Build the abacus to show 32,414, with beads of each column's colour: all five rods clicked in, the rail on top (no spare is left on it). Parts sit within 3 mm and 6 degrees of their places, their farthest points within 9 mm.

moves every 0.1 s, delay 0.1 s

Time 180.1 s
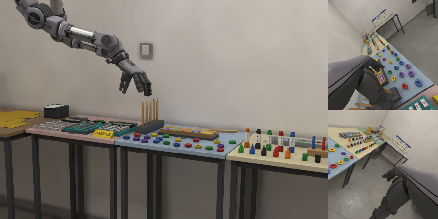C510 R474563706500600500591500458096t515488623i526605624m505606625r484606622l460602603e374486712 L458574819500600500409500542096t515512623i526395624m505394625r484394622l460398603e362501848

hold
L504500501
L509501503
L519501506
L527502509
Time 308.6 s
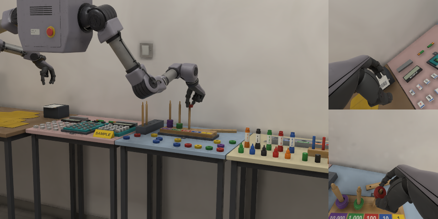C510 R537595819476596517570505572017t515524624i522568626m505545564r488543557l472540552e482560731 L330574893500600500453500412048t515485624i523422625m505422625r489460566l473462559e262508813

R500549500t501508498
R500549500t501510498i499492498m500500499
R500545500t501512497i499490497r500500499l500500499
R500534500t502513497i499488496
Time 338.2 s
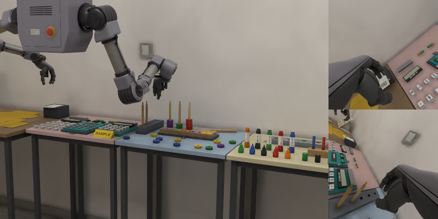C510 R488584834491596527472472592025t515525624i522566625m505565625r489540566l473538559e458569736 L330574893500600500453500411048t515485624i523422625m505422625r489460566l473462559e262508813

R474504507t500501500i500501500m500501500r500500499l500500501
R487502504t500501500i500501500l500500501
R496501501r500500501l500500501
hold
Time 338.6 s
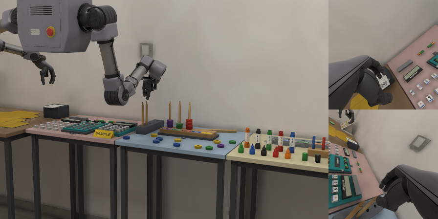C510 R478585837491596527471471591023t515528624i522566625m505566625r489540565l473538560e449571740 L330574893500600500453500411048t515485624i523422625m505422625r489460566l473462559e262508813

hold
hold
R501507501t500501500m500499500
R501516502i500499500
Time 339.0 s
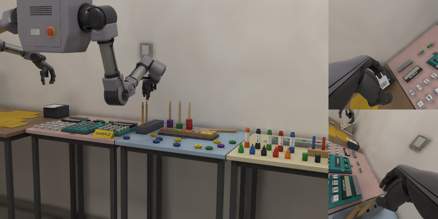C510 R479585837491596527471471591024t515528624i522566625m505566625r489540566l473538560e449571740 L330574893500600500453500411048t515485624i523422625m505422625r489460566l473462559e262508813

R501528502
R500537501t500501500m500499500
R500542500t500504500i500496500m500495500
R500541500i500495500
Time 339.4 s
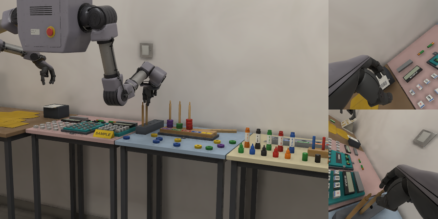C510 R479598838491596527471472591021t515529624i522565625m505565625r489540566l473538560e448571738 L330574893500600500453500411048t515485624i523422625m505422625r489460566l473462559e262508813

R500531500500501499500t500504500m500495500
R500520500t500504500i500495500m500495500
R500510500t500504500i500495500m500495500
Rt500504500i500495500m500495500
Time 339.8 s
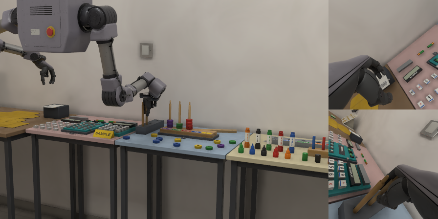C510 R479610838491596527471472592010t515534624i522560625m505558625r489540566l473538560e447571737 L330574893500600500453500411048t515485624i523422625m505422625r489460566l473462559e262508813

Rt500504500i499495500m500495500
Rt500501499i500499499m500499499
R500499500t500506498i500497499m500498498r500500499l500500499
R500493500t501511496i500496498m500497497r500500497l500500497
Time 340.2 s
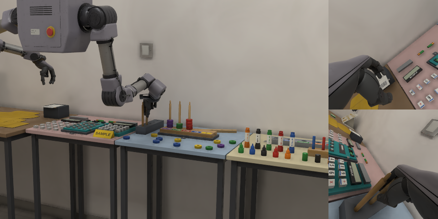C510 R479610838492596527471472592006t515535625i521557625m505555626r489540566l473538560e447571737 L330574893500600500453500412048t515485624i523422625m505422625r489460566l473462559e262508813

R500485500t501512496i500495498m500496498
R500475500i500494498m500495498r500500497
R501468500t501510497r500500497l500500498
R506470497l500500498
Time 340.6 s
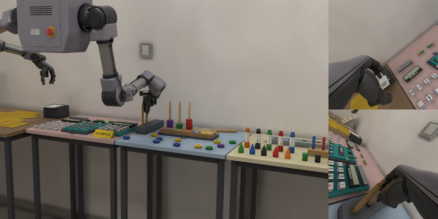C510 R479602837492596527471472592004t515537624i521557625m505555625r489540563l473538557e447571738 L330574893500600500453500411048t515485624i523422625m505422625r489460566l473462559e262508813

R514478493r500500497l500500498
R528488486r500500497l500500498
R539495480500502500500
R544499472499505500500r500501497l500501498
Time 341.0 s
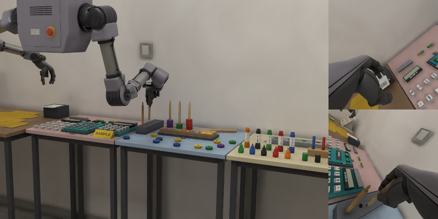C510 R484595835492596527471472592004t515537624i521557625m505555625r489540560l473538555e454570735 L330574893500600500453500412048t515485624i523422625m505422625r489460566l473462559e262508813

R543500467499508500500
R542500464499509500500
R542500464498510500500r500501499l500501498
R542500465498510500500
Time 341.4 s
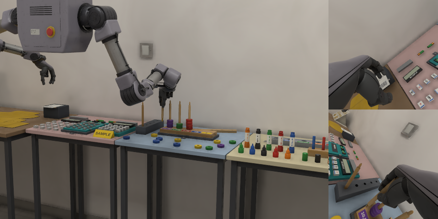C510 R505594820495596526482474595004t515537624i521557625m505555625r488541557l473539553e475563713 L330574893500600500453500412048t515485624i523422625m505422625r489460566l473462559e262508813

R541500466499510500500
R542500466499509499500r500501499l500501499
R543500467499508499500
R545500472499506500500
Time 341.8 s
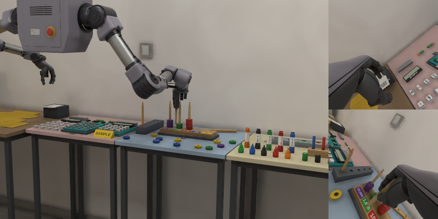C510 R523594805499597524495476597004t515537624i521557625m505555625r488542556l472540551e489549698 L330574893500600500453500412048t515485624i523422625m505422625r489460566l473462559e262508813

R545500479499503500500
R540502496
R533505512
R525508529
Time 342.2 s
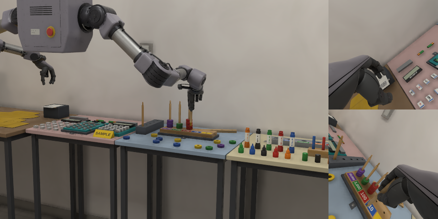C510 R540595799500597523499477597004t515537624i521557625m505555625r488543555l472540550e496544702 L331574892500600500453500412048t515485624i523422625m505422625r489460566l473462559e262508813

R520509537
R513506533
R508504522
R504502509
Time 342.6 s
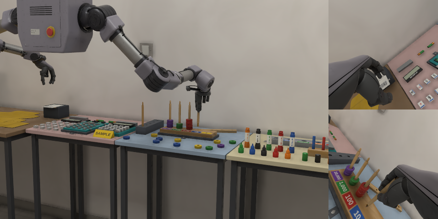C510 R548597812499597524499476597004t515537624i521557625m505555625r488543555l472540550e494550721 L330574893500600500453500411048t515485624i523422625m505422625r489460566l473462559e262508813

R501501503
hold
hold
hold
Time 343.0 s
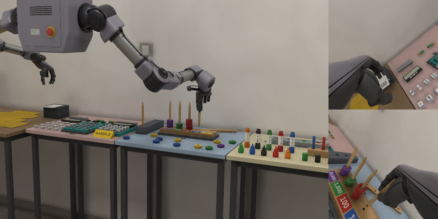C510 R548598814500597523499477597004t515537624i521557625m505555625r488543555l472540550e494550722 L330574893500600500453500411048t515485624i523422625m505422625r489460566l473462559e262508813

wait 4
R501504500
R501509500
R501512500
R501512499
